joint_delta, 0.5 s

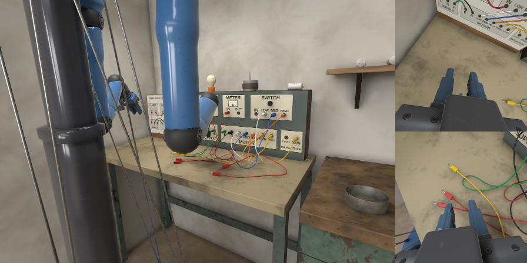R joints -21 -10 117 30 -77 -45, 406 22 135, 26 62 -74, 92 -39 0, 27. L joints 40 -11 136 15 -85 -18, 414 417 233, 64 20 -74, 30 -95 0, 27. Torso joints 742. Base. Camera -366 -592 373, 78 59 -22, 59 -80 -5

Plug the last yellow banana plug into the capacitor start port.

R448623307582534380503 L501500500501500499500 B500500500
